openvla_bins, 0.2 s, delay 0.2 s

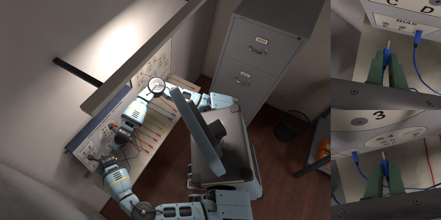R -294 202 1240, -39 35 85, 54 -66 52, 12. L -359 328 1198, -38 35 85, 53 -67 51, 11. Base. Camera 1346, 1 -54 -84

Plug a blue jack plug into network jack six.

128 128 128 128 128 128 0 128 128 128 128 128 128 1 128 128 128
